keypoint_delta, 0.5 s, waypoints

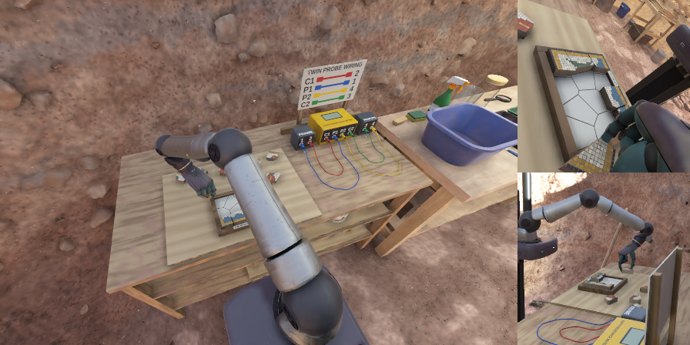R -209 693 505, 0 100 0, 86 0 -50, 28, tips 15 16 124, 15 74 125, 6 45 62, -10 43 56, -22 41 51. Base. Camera 783, 0 75 66, 100 0 0

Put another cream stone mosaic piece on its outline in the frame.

R549504487533501508469501493t501518496i502481496m500500501r500500500l500500500
